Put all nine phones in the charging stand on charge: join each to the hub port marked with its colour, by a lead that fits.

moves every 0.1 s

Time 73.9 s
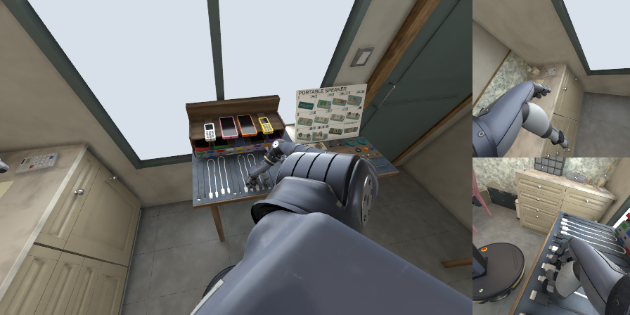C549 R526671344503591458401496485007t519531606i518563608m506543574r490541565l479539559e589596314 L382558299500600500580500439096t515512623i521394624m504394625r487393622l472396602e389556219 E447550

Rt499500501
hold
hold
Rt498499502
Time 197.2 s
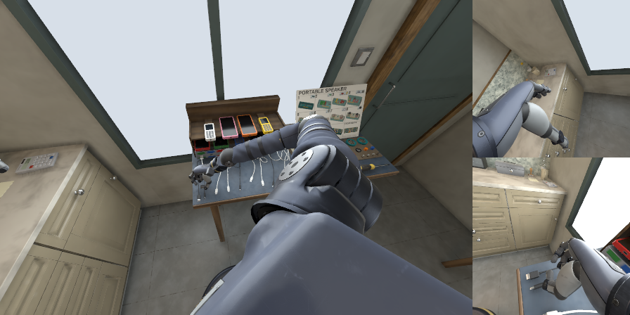C549 R459662339479591463410496543007t518531606i518563608m507543574r490540566l478539559e561581345 L382558299500600500580500439096t515512623i521394624m504394625r487393622l472396602e389556219 E447550

R500503496500484500500
R499503495500483500500
R499503493500482500500
R500504490500479500500
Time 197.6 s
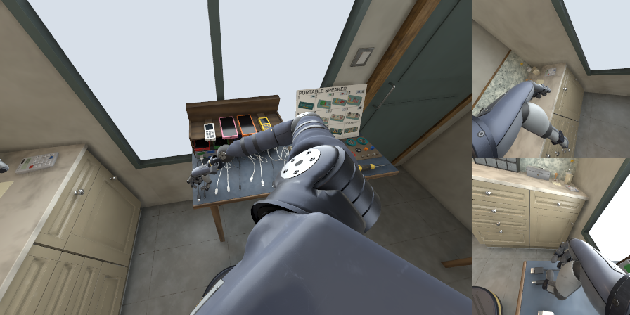C549 R459663337488591460402497522007t518531606i518563608m507543574r490540566l478539559e557582346 L382558299500600500580500439096t515512623i521394624m504394625r487393622l472396602e389556219 E447550

R500505490500477501500
R499505492500481501500
R499505494500487500500
R500505497500493500500
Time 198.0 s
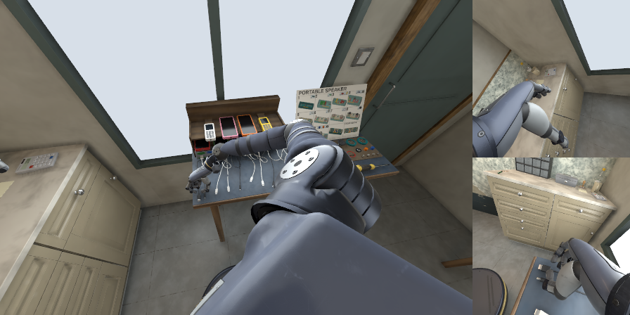C549 R460666333500591458401496490007t518531606i518563608m507543574r490540566l478539559e552587345 L382558299500600500580500439096t515512623i521394624m504394625r487393622l472396602e389556219 E447550

R501505499500497500500
hold
R500502500
hold
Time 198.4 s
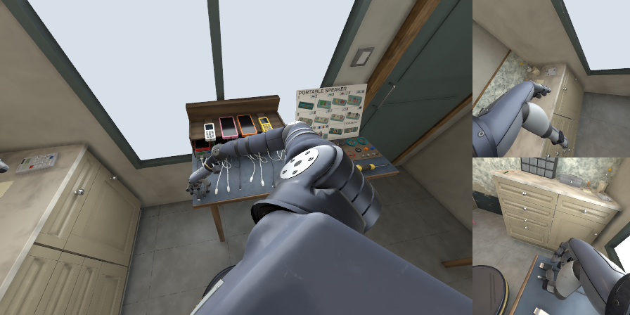C549 R460667333501591458401496488007t518531606i518563608m507543574r490540566l478539559e551589345 L382558299500600500580500439096t515512623i521394624m504394625r487393622l472396602e389556219 E447550

hold
R499500499
R498504496
R496508494500499500500
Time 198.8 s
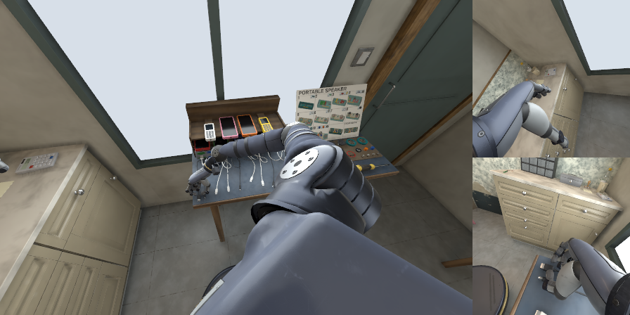C549 R459669332502591458401496488007t518531606i518563608m507543574r490540566l478539559e551589345 L382558299500600500580500439096t515512623i521394624m504394625r487393622l472396602e389556219 E447550

R497509495
R499507498
R500505500
R501504500
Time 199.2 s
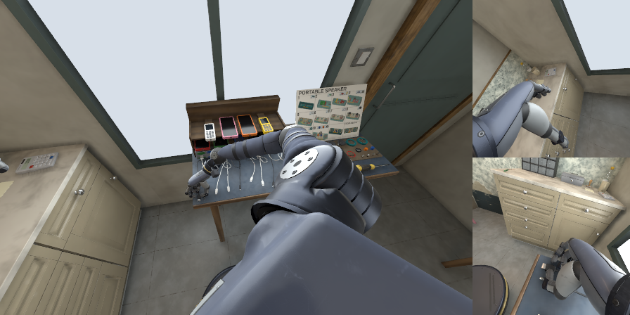C549 R458671331502591458401496487007t519531605i518563608m507543574r490540566l478539559e549592344 L382558299500600500580500439096t515512623i521394624m504394625r487393622l472396602e389556219 E447550

R501504500
Rt498499501
Rt498499502
hold
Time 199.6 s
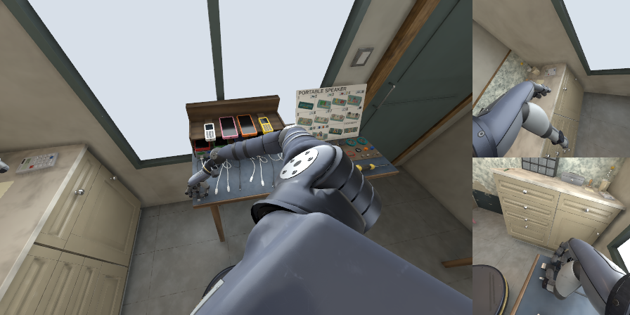C549 R458671331502591458401496487006t519532606i518563608m507543574r490540566l478539559e549592344 L382558299500600500580500439096t515512623i521394624m504394625r487393622l472396602e389556219 E447550

Rt497498502
hold
Rt498502501i501496500
Rt499504501i501495500
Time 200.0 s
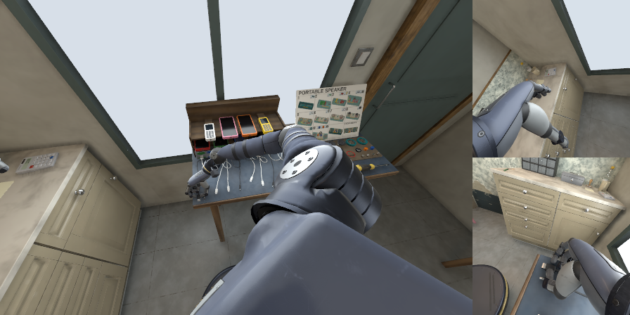C549 R458671331502591458401496487004t519533606i518561608m507543574r490540566l478539559e549592344 L382558299500600500580500439096t515512623i521394624m504394625r487393622l472396602e389556219 E447550

Ri501495500
Rt499498500i500499499
Rt498500498i500496497m500500498r500500498l500501499
Rm500500497r500500497l501500497
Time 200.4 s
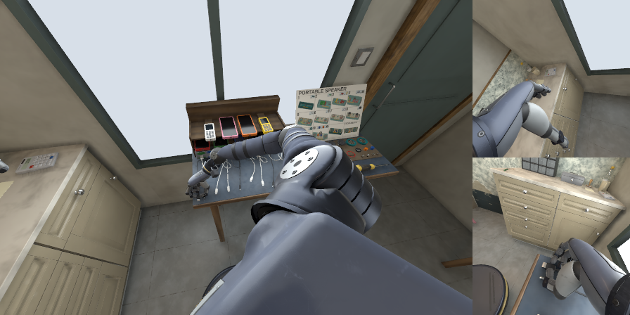C549 R458671331502591458401496487003t519533605i518560608m507543573r490540565l478539559e549592344 L382558299500600500580500439096t515512623i521394624m504394625r487393622l472396602e389556219 E447550

Rt499502500m500500497l501500497
R501500501m500500497r500500497l501500497
R501498503m500500497r500500497
R500498507m500500497l500501498
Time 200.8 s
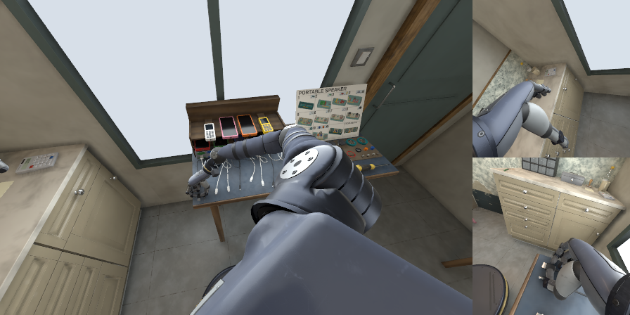C549 R458671332502591458401496487004t518533606i518560608m507543569r491540562l479539555e549591344 L382558299500600500580500439096t515512623i521394624m504394625r487393622l472396602e389556219 E447550

R499498511t499502499i500498499m500501498r499501498
R498499514
R497501514
R497506512
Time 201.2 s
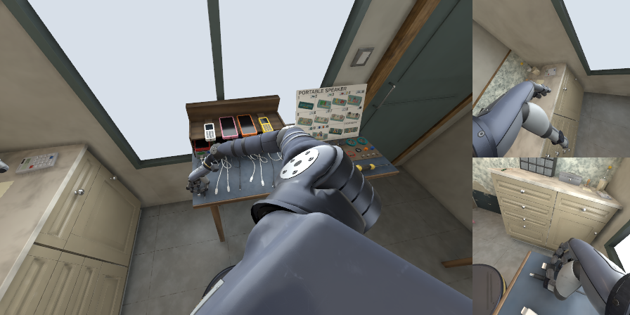C549 R457671338502591458401496487004t518533606i518560607m507544567r490541560l479540554e547592344 L382558299500600500580500439096t515512623i521394624m504394625r487393622l472396602e389556219 E447550

R499511508
R500509504
hold
hold
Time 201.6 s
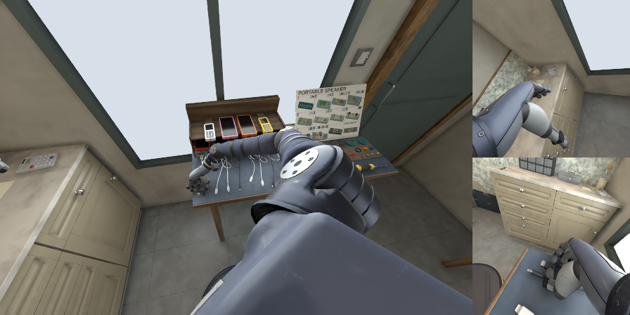C549 R457673340502591458401496487004t519533605i518560607m507544567r490541560l479540554e545594344 L382558299500600500580500439096t515512623i521394624m504394625r487393622l472396602e388556220 E447550

hold
Rt499503500i501495499m500500501r500500501l500500501
R500503500t499507498i502492497r500501500
Rt499511496i502489495m500500499r500501498l500501499
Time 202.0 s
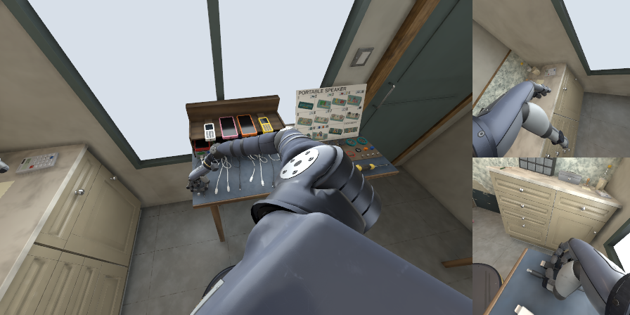C549 R457673340502591458401496487004t520533606i519560608m507544568r490542560l478540555e545594344 L382558299500600500580500439096t515512623i521394624m504394625r487393622l472396602e389556219 E447550

R501502500t499512495i502488494m500500497l501501498
R501501500r500501497
R501500500m500500497l500501498
R501499500m500501498r500501498
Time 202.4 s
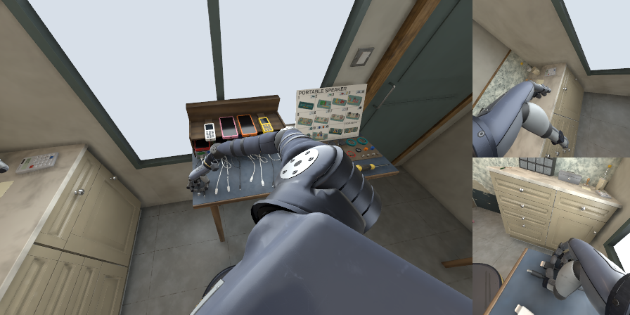C549 R457672340502591458401496487004t519533606i519560608m507544564r490543557l478542552e546593344 L382558299500600500580500439096t515512623i521394624m504394625r487393622l472396602e389556219 E447550

R500498500
R500497500t500509496i501491495m500501499l500500499
R500496500t499506498i500494497r500500499
R500495500
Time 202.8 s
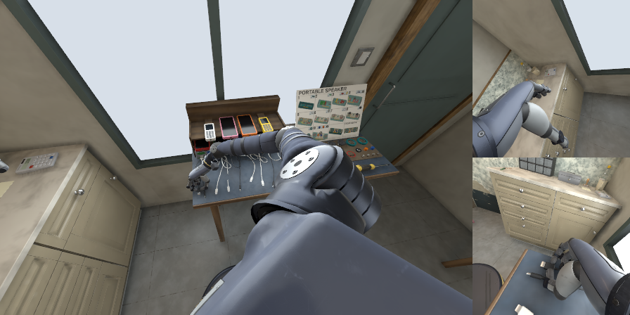C549 R457671340502591458401496487005t518533607i518560609m507545563r490543556l478542551e546593344 L382558299500600500580500439096t515512623i521394624m504394625r487393622l472396602e389556219 E447550

R500494500
R500493499500502500500
R500491499500507500500
R501489500500516500500e517485504
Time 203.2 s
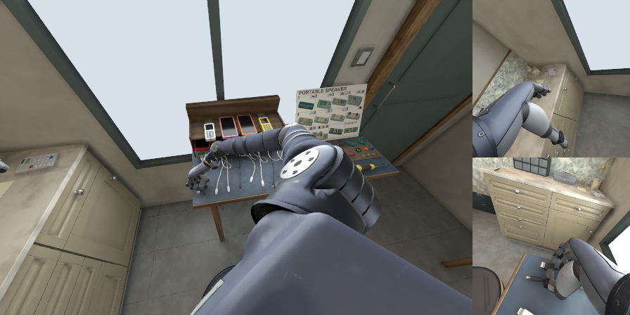C549 R457668340500591458400496492005t517533607i518560609m507546563r490543556l478542551e549591344 L382558299500600500580500439096t515512623i521394624m504394625r487393622l472396602e389556219 E447550

R502488500500523500500e520480505
R502491501500521500500e516482504
R501495501500517500500t501506497i501493496e509484505
R501497502500516500500i501494497e504484506
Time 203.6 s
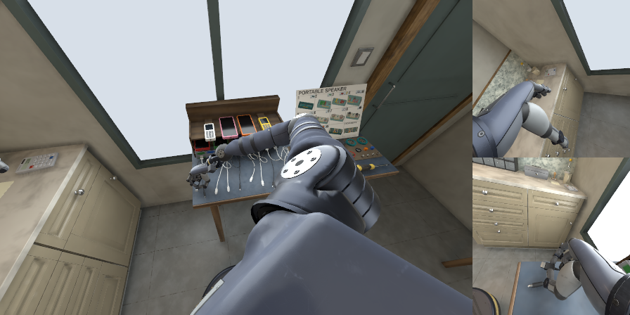C549 R457664340487591460403496522005t517533607i518560609m507546563r490543556l478542551e555583347 L382558299500600500580500439096t515512623i521394624m504394625r487393622l472396602e389556219 E447550

R501497502500516500500
R502497502499515500500e508495499
R502497502499514501500
R503498503500514500500
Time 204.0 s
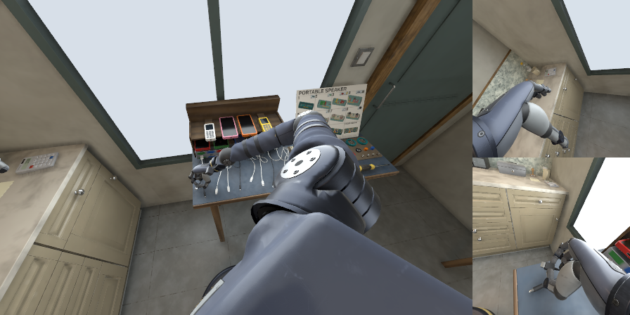C549 R458663341477590464411496546005t518533607i518560609m507546563r490543556l478542551e559580347 L382558299500600500580500439096t515512623i521394624m504394625r487393622l472396602e389556219 E447550

R502498505500515500500
R502498506500516500500
R503497509500522500500i501493496
R505497513500529500500
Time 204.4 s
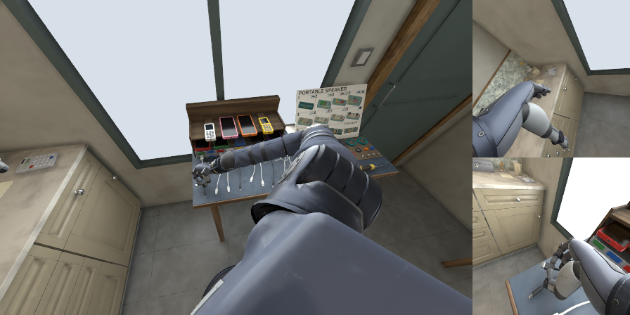C549 R459662345468590472429497570005t518533607i518560608m507546563r490543556l478542551e566588340 L382558299500600500580500439096t515512623i521394624m504394625r487393622l472396602e389556219 E447550

R507497516500533500500t500507497
R507497517501534500500t501508496i502491496
R507498516501535500500t501510495i502490495
R506500515500535500500t501511495i502489494
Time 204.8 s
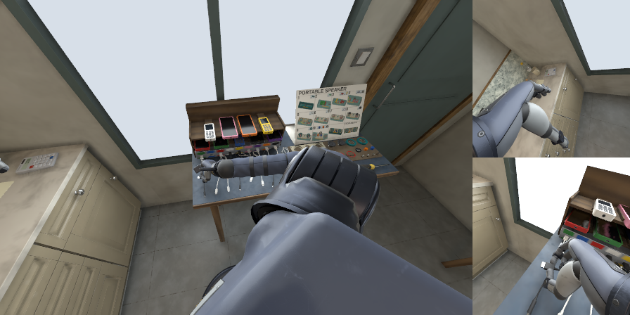C549 R462661353458590492473496596004t518533607i518560609m507546563r490543556l478542551e569601328 L382558299500600500580500439096t515512623i521394624m504394625r487393622l472396602e389556219 E447550

R505501514500534500500t501512494i502488493e483533476
R505502513500534499500e477531479
R505502513500534499500e471531479
R504503513500534499500e466529479
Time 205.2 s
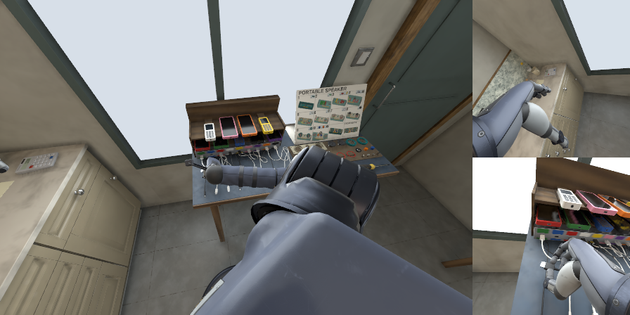C549 R465661361459590514525497597004t518533607i518560609m507546563r490543556l478542551e560615318 L382558299500600500580500439096t515512623i521394624m504394625r487393622l472396602e389556219 E447550

R503503513500534499500e461524482
R503504513500534499500e458520485
R503505514500533500500e456516488
R503506514500533500500e455511491
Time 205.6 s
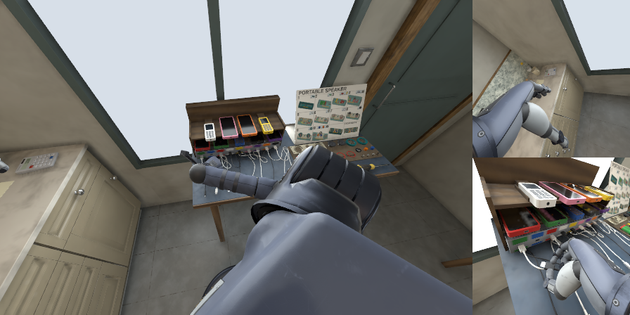C549 R468663368471590532569497572004t518533607i518560609m507546563r490543556l478542551e543624311 L382558299500600500580500439096t515512623i521394624m504394625r487393622l472396602e389556219 E447550

R503506514500533499500e453506494
R503506515500532499500e454502497
R503506513500528500500e459498500
R502506511500524500500t500509495i502491495e465495502
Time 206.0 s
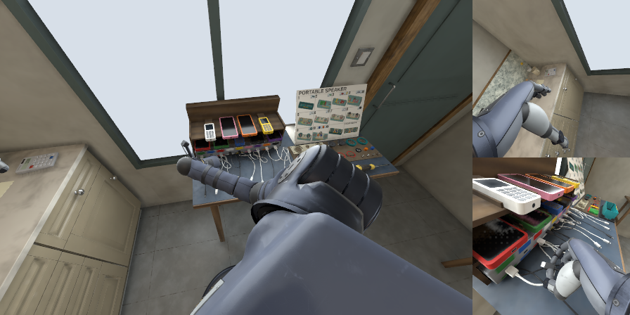C549 R470665374487590541593497538004t518533607i518560609m507546563r490543556l478542551e525625309 L382558299500600500580500439096t515512623i521394624m504394625r487393622l472396602e389556219 E447550

R502504510500518499500t500508496i502492495
R501502509500513499500t500506497i501494496
R500502508500507500500
R500501507500503500500i501494497
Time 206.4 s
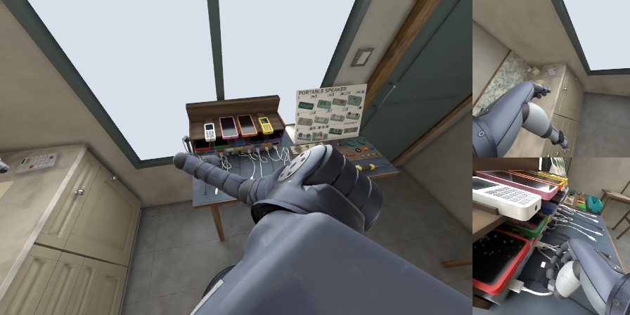C549 R471667378496590543598496517005t518533607i518560608m507546563r490543556l478542551e515623311 L382558299500600500580500439096t515512623i521394624m504394625r487393622l472396602e389556219 E447550

R499500506500501500500
R499500505
R499500503
R500499502
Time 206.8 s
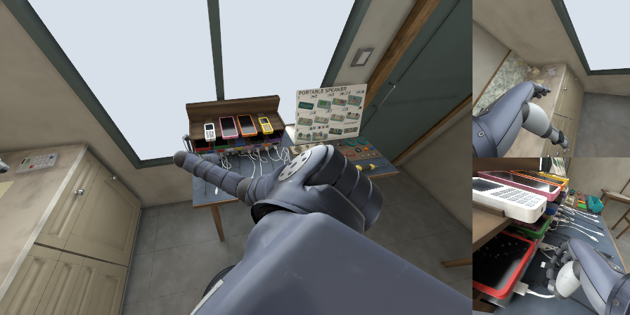C549 R470667380497590543599496516005t518533606i518560608m507546563r490543556l478542551e513622312 L382558299500600500580500439096t515512623i521394624m504394625r487393622l472396602e389556219 E447550

hold
hold
hold
R497500507500503500500
R495501514500506500500
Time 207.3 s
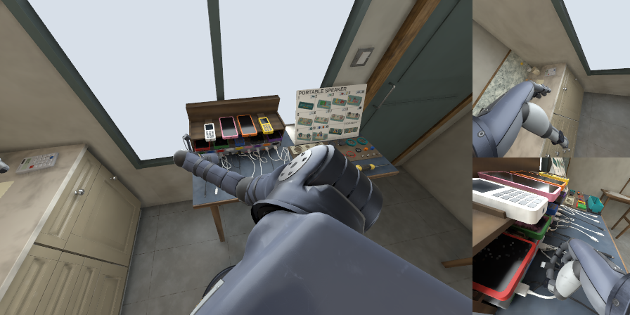C549 R470667382497590543599496515005t518533606i518560608m507546563r490543556l478542551e512621313 L382558299500600500580500439096t515512623i521394624m504394625r487393622l472396602e389556219 E447550

R496501513i501493496
R498500509500502500500i501494497
R500499506
R500499504
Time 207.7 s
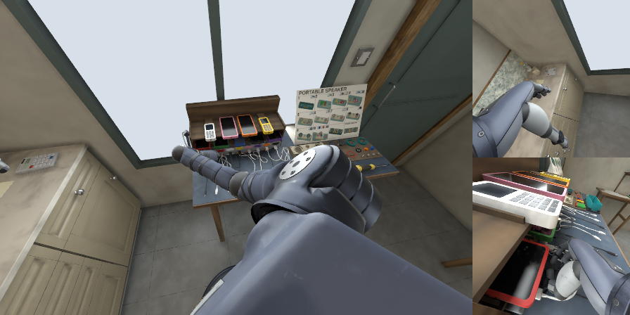C549 R469667386499590543599496510005t518533606i518560608m507546563r490543556l478542551e507618315 L382558299500600500580500439096t515512623i521394624m504394625r487393622l472396602e389556219 E447550

R500500503
R499501503
R499501503502500501500
R499500503505499501500
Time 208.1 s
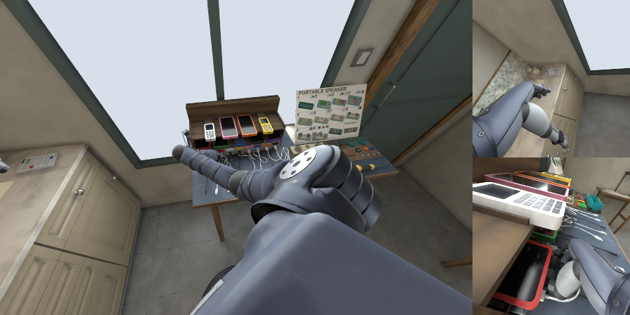C549 R468668387499590544599496510004t517533606i518560608m507546563r490543556l478542551e507617316 L382558299500600500580500439096t515512623i521394624m504394625r487393622l472396602e389556219 E447550

R499500503507499501500i501493496
R499500504507500501500t501507497i501492496
R499500503504500501500t502509496i502491495
Rt502510496i502490495
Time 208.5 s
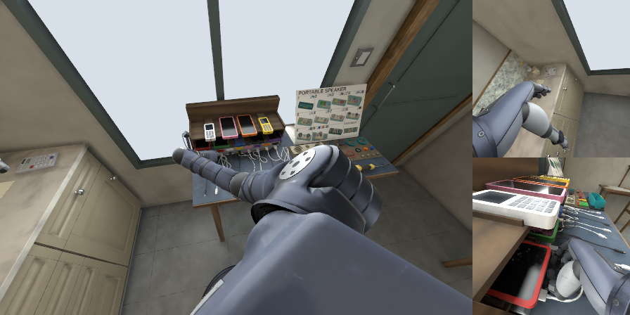C549 R468667389497586552599497510005t516533606i518560608m507546563r490543556l478542551e508618315 L382558299500600500580500439096t515512623i521394624m504394625r487393622l472396602e389556219 E447550

Rt502511495i502489494
Rt502512494i502487493
Rt502509496i502490495
R500500501t501503499i501497499
R500500500t500499500i500501500
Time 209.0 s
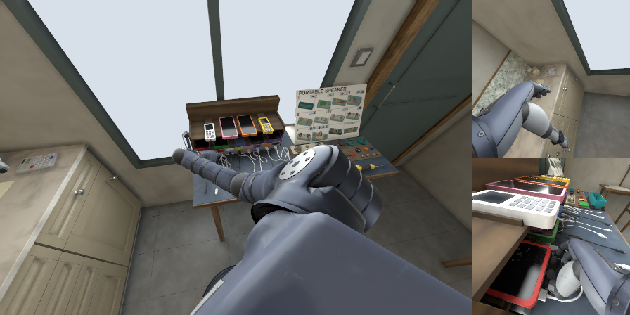C549 R468667388497585552599497511005t517533606i518560608m507546563r490543556l478542551e508619315 L382558299500600500580500439096t515512623i521394624m504394625r487393622l472396602e389556219 E447550

R500501500t500497500i500502500
R500502499499500500500t500496502i500504500
R501503496496499499500t500496501i500503500
R502504493493497498500
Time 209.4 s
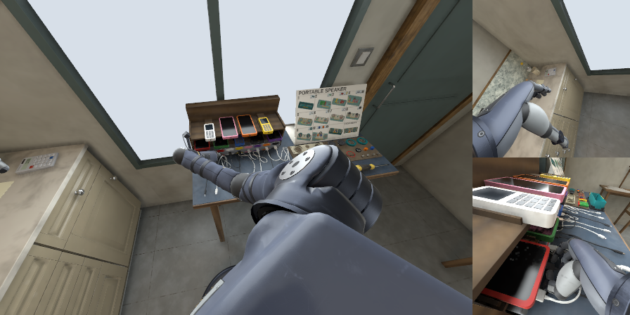C549 R468668388497587550599497511008t517531607i518564608m507546563r490543556l478542551e508619315 L382558299500600500580500439096t515512623i521394624m504394625r487393622l472396602e389556219 E447550

R502504492492496498500t499496500
R502503493493497499500t500498500i500501500m500499502r500499501l500499501
R501501496496498499500t500500499m500499505r500499502
Rt501501499m500500506r500498506l501498505
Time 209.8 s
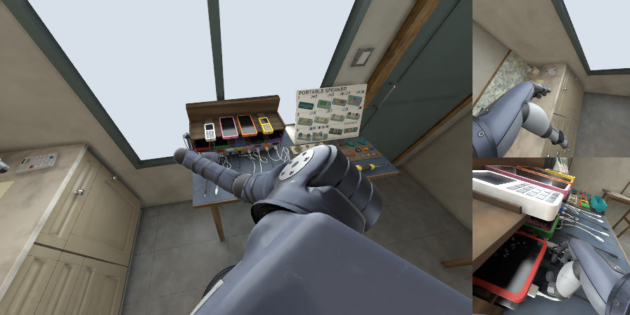C549 R469670384497591541599496517011t517528606i518565609m507544567r490542557l478541552e510620314 L382558299500600500580500439096t515512623i521394624m504394625r487393622l472396602e389556219 E447550

Rm499500506r500499504l501499503
Rm499499505l501499506
R500500500i499500499m500499504r500500502
Rm500499503
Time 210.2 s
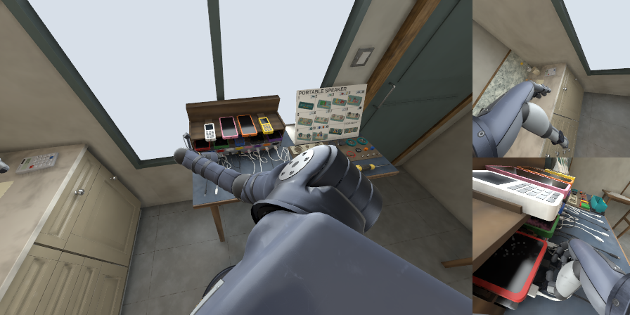C549 R469670384497591541599496517010t517529606i518565608m506544572r490541562l479539558e510619314 L382558299500600500580500439096t515512623i521394624m504394625r487393622l472396602e389556219 E447550

Rt500504500i500495499m500500502r500499505l500500502
Ri501495500
Rt500504500i501495500
Ri500495500
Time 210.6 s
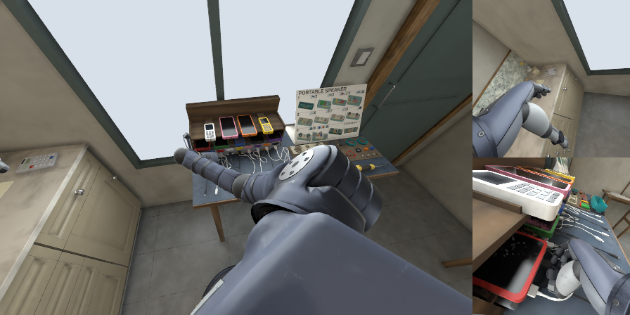C549 R469670384497591541599496517004t517533606i518560608m506543574r490540566l478539560e510620314 L382558299500600500580500439096t515512623i521394624m504394625r487393622l472396602e389556219 E447550

Rt500502500i500495500
R500500501t500502500i500495500
Rt500503500i500499500
R500499501t500503500i500501500
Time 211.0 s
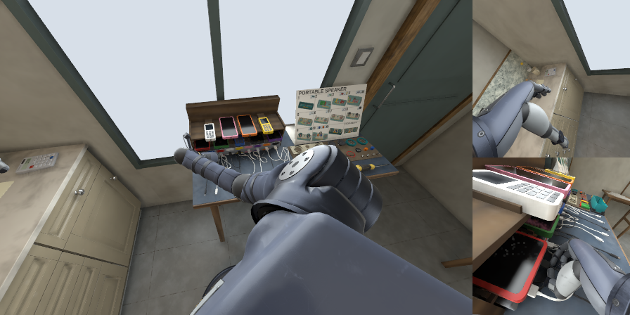C549 R469670385497591541599496517000t517535606i518556608m506543574r490540566l478539560e510619314 L382558299500600500580500439096t515512623i521394624m504394625r487393622l472396602e389556219 E447550

R500498502t500499500i500498499
R500499504t501508495i502489494m500500498r500501498l500500499
R499499506t503517489i504481488m500500497r500500497l501500497
R499499507t504523484i505478483m500500497r500500497
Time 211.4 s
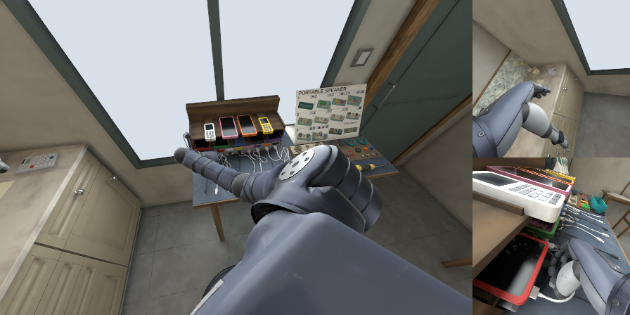C549 R469669386497591541599496516000t517539604i519553606m506544572r490540564l479539558e509619315 L382558299500600500580500439096t515512623i521394624m504394625r487393622l472396602e389556220 E447550

R498499508t504520487i505480486m500500497r500500497l501501497
R497500508m500500497r500500497
R497500509m500500497r500500497l500500498
Rt504519488i505480486m500500497r500500497l500500498
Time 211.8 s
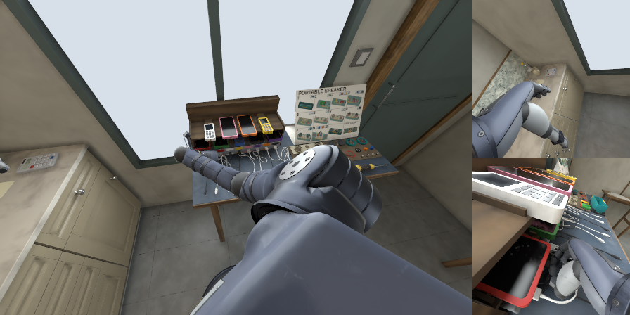C549 R469670387497591541599496516000t517540603i519552606m506544568r490540560l479540555e508619316 L382558299500600500580500439096t515512623i521394624m504394625r487393622l472396602e389556220 E447550

Rm500500497l500500498
Rm500500497r500501497l500501498
R498500507
Rm500500498l500500498
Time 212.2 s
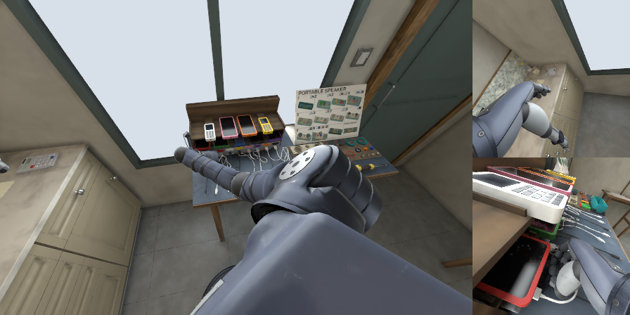C549 R469670387497591541599496516000t517541603i519552606m506544565r491541557l479541553e508619316 L382558299500600500580500439096t515512623i521394624m504394625r487393622l472396602e389556220 E447550

R498500505t503513493i503486491m500500501r500500501l501499501
R498499503t501501500i500499498m500498504r500499502l500500503
R499499501t501492503i499509501m500500508r499500505l500499504
R500500500499500500500t501490503i499511501m500500506r500500505
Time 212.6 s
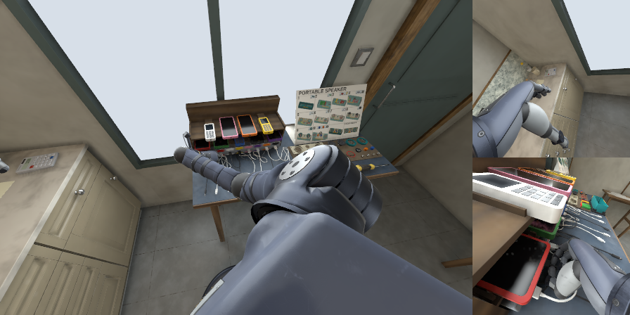C549 R469669386497591541599496516000t517538604i519556606m506542569r490540560l478540555e509619315 L382558299500600500580500439096t515512623i521394624m504394625r487393622l472396602e389556219 E447550

R501498498t501490503i499510501m500501504r500500503l501498503
R501495495t501493501i499505501m500500502r500500502l501499503
R503493490t500499500i499500500m500500502r500500502l500500502
R505491485i500498500r500500502
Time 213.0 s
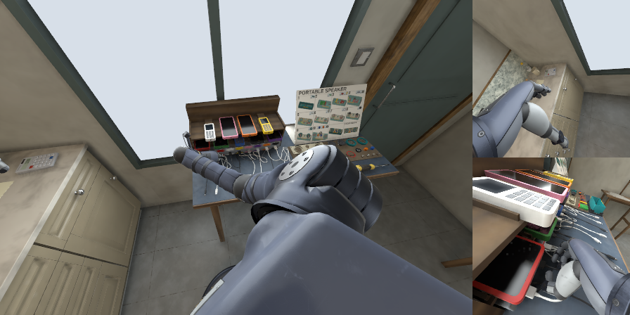C549 R470667383497591541599496516010t518529607i518564608m506543574r490540565l479539559e511620314 L382558299500600500580500439096t515512623i521394624m504394625r487393622l472396602e389556219 E447550

R508488478499498500500t499502500r500500502l500501501e520510493
R511485474498494500500t500501500l500500501
R514486475496486499500
R515487478493479497500
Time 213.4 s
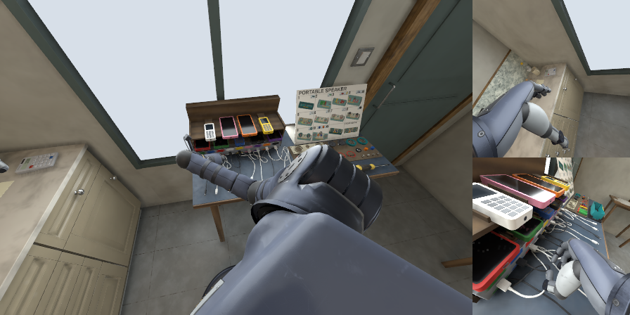C549 R475661372492593535595496531008t518530607i518563608m506543574r490540566l478539560e523624311 L382558299500600500580500439096t515512623i521394624m504394625r487393622l472396602e389556219 E447550

R516489480491474496500
R517491483491473495500e546497505
R517493487493475495500
R515494490494478495500
